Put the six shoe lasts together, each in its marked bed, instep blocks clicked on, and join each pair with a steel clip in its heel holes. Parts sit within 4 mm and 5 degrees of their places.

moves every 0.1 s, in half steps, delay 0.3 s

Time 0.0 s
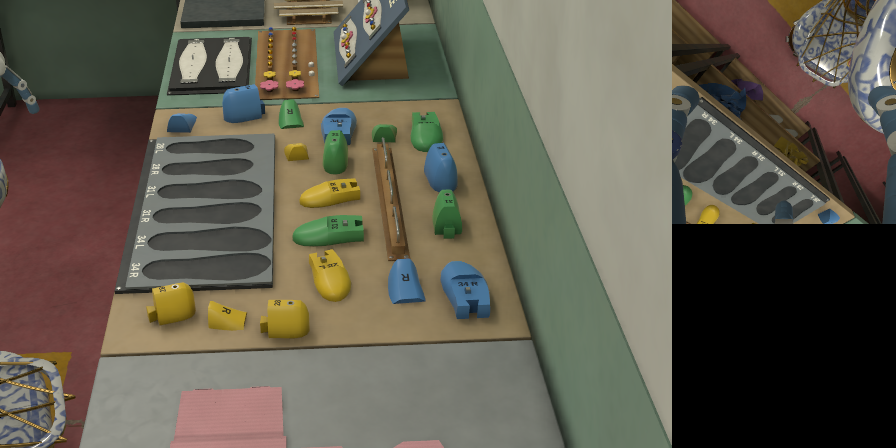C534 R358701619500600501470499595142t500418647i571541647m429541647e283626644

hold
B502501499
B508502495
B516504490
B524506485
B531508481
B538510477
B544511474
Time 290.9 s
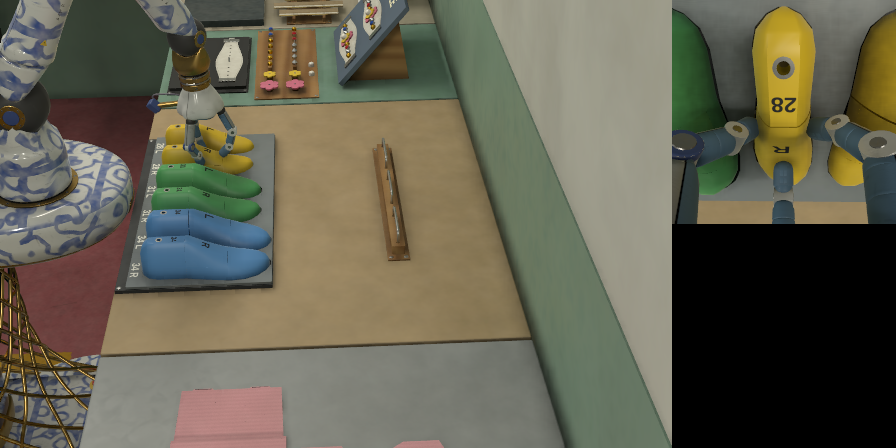C534 R437757691508600499546497589043t500469646i526515646m476513646e397631656

Ri501500500m499500500
Rt500499500i501501500m498501500
Rt500498500i502501500m497502500
Rt500497500i503501500m496502501
Rt500493500i506503500m490506501
Rm489507501
Rt500498500i503502500m488508501
Rm488508502
R500496500m496503501
R500484500m502499500
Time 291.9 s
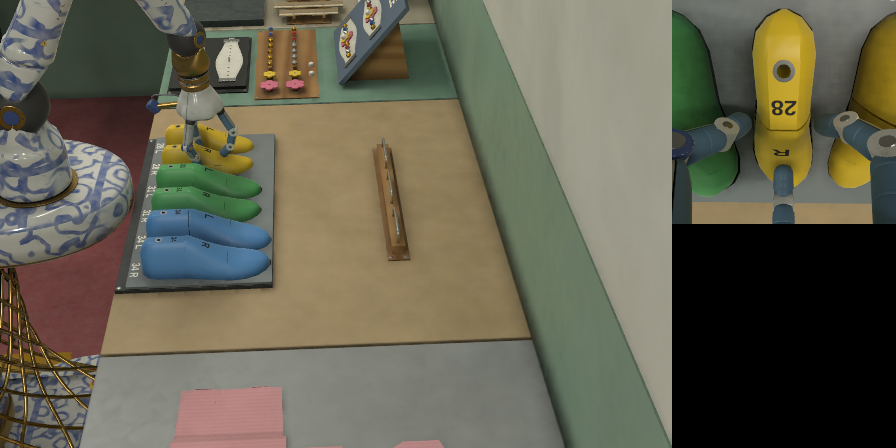C534 R437758691508600499546497589056t500461647i532518647m472516645e397632656

R503478499499500510500
R504476499499500529500m503498500
R505478497499502542500t500505500i495498500m504498500
R506480495501500542500m504497500
R504484495500500534500t500505500i496498500m504497500
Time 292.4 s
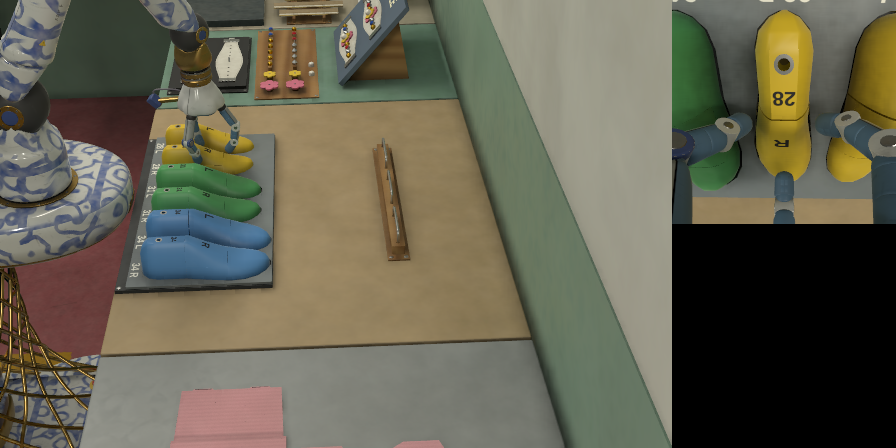C534 R437755691503600498546500589061t500462647i533518647m466520646e396631655

R503492499501500517500t500505500i496497500m504497500
R500500500t500505500i496497500m504498500
Rt500505500i496497500m504498500
Rt500505500i496498500m504498500
Rt500505500i496498500m504498500
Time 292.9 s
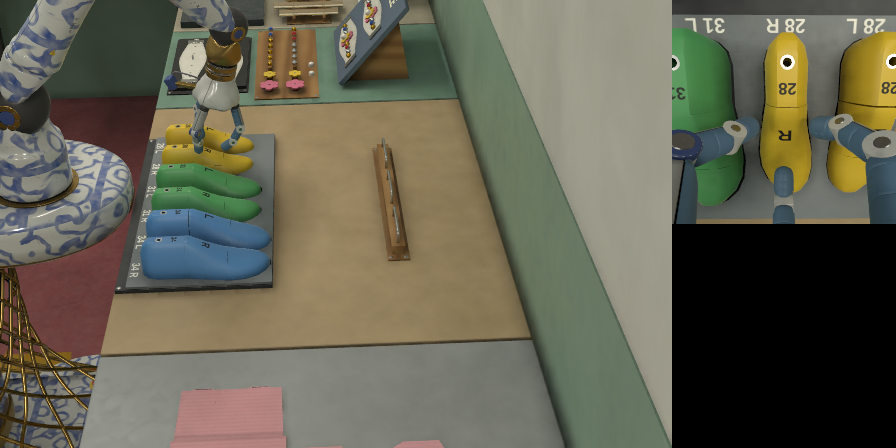C534 R437750690476597499545512588047t500469647i527516647m471516647e407637650

Rt500505500i496498500m504498500
Rt500505500i496498500m504498500
Rt500505500i496498500m504498500
Rt500505500i496497500m504498500
Rt500505500i496497500m504497500
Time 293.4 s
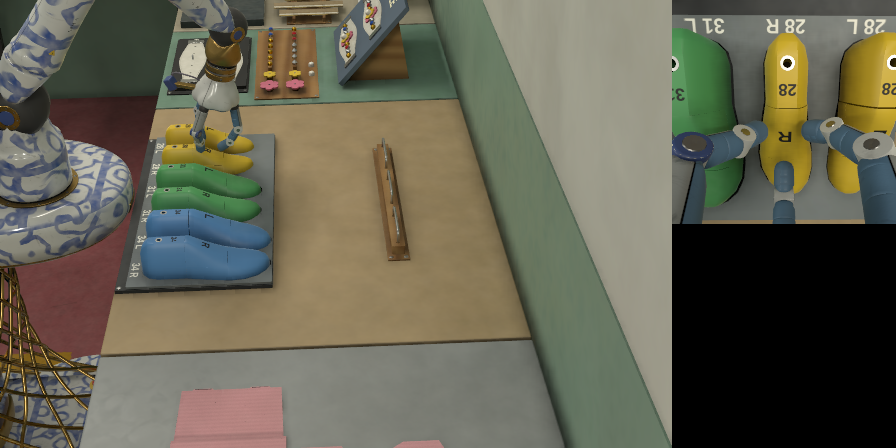C534 R437751690477597499545512588034t500477647i521512647m477513647e407637650

Rt500505500i495497500m504497500
Rt500505500i495498500m504497500
Rt500505500i495498500m504498500
Rt500505500i495497500m504498500
R500502500t500505500i495497500m505498500
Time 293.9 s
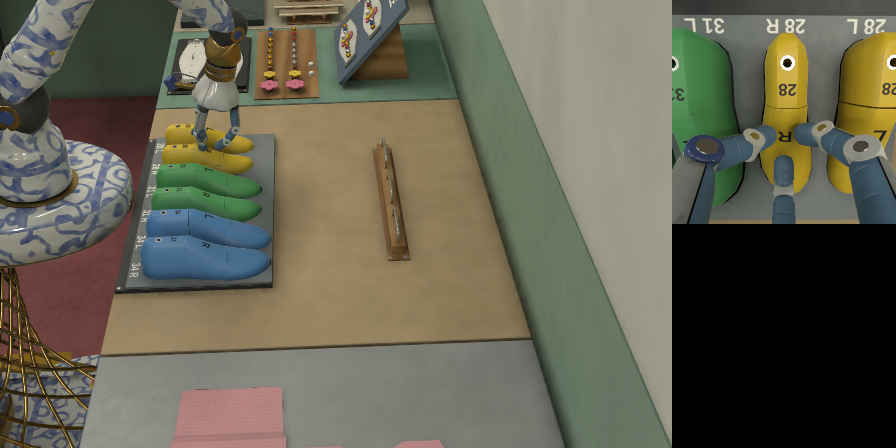C534 R437751690477597499545512588019t500485647i515509647m483510647e407637650

Rt500505500i495497500m505498500
Rt500505500i495497500m505497500
R500502500t500504500i495497500m505497500
Rt500503500m505497500
R500508500i496497499m505497500
